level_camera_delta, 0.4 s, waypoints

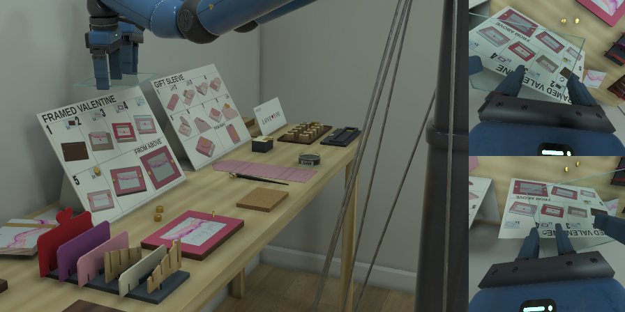R -279 243 1648, -3 98 -18, -15 -18 -97, 34. L -302 244 1497, 1 100 9, -15 9 -98, 86. Base. Camera 1371, 0 28 96, 100 0 0

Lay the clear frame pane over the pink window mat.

R505519421499521501499 L478520432500522500499 B500500500
